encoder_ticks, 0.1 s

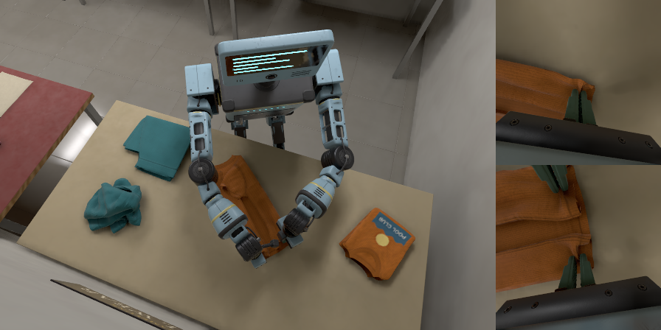R joints 112 8 -86 39 -89 84 -81, 670 -114 18, -5 14 -99, 94 35 0, 8. L joints 102 3 -67 56 66 -89 -21, 626 4 17, 5 -13 -99, 94 35 0, 2. Torso joints 364. Base. Camera 891 -145 1239, -45 3 -89, 13 99 -3
3323,2143,1071,2487,1037,3007,1129,8,3204,2082,1284,2691,2794,1031,1804,2,364,0,0,2048

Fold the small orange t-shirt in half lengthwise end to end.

3319,2138,1070,2477,1037,3004,1123,9,3202,2080,1283,2684,2794,1034,1800,4,364,0,0,2048
